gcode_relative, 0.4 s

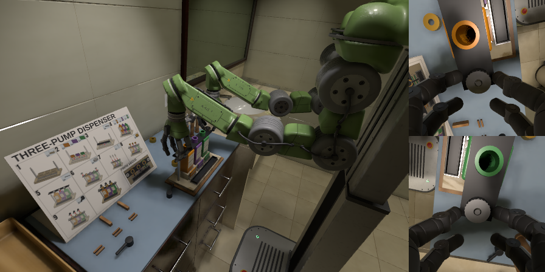R 514 -15 177, 0 0 -100, 97 23 0, 34, tips 19 -25 147, 18 25 147, -18 24 147, -18 -25 147. L 513 257 177, 0 0 -100, -97 24 0, 33, tips 18 25 147, 18 -24 146, -18 -24 146, -18 24 146. Base. Camera 150 773 650, 37 -77 -52, -87 -48 8

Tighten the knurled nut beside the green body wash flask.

T1 G91 G1 X4.3 Y1.5 Z0.2 A0.2 B0.1 C15.0 S33.6
T2 G91 G1 X-5.0 Y0.7 Z0.0 A0.0 B0.1 C15.2 S33.5
